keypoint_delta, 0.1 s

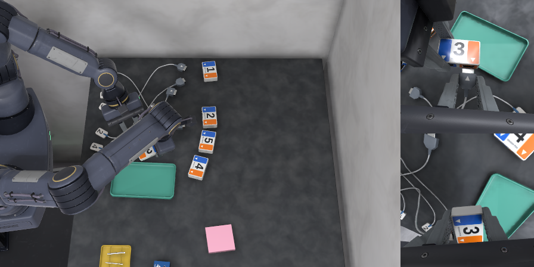R -144 1555 867, -18 97 18, 40 24 -88, 44. L -204 1543 897, 31 89 -35, -91 17 -37, 26. Camera 1662, -1 86 50, 100 1 0

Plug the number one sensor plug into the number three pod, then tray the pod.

R500500500504502491496497509 L502498494520501518473509499
